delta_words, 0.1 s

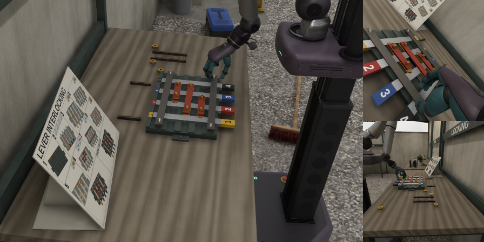R 184 864 1448, -1 100 0, -96 -1 -28, 29, tips 15 24 124, 24 69 125, 6 69 126, -10 41 61, -22 40 55. Base. Camera 951, 3 60 80, 100 -5 0

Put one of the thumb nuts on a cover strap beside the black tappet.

R right 21 away 73 ccw 17 close 1t500500500i500500500m500500500r500498503l501498502 B500500500
